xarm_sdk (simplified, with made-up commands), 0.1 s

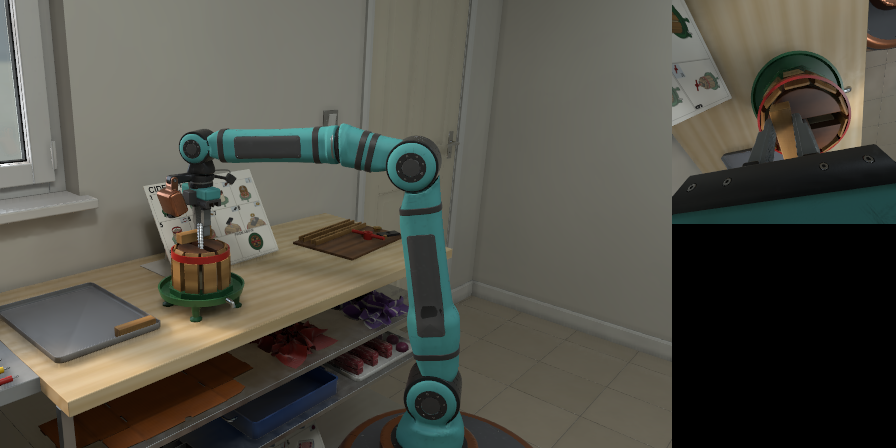R 602 352 201, 0 0 -100, -100 -8 0, 24. Base. Camera -733 1117 671, 70 -66 -28, -68 -74 4
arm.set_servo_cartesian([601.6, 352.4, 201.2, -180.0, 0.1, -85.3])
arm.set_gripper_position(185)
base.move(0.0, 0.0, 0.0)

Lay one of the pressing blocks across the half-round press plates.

arm.set_servo_cartesian([600.1, 353.1, 192.3, -180.0, 0.1, -85.3])
arm.set_gripper_position(0)
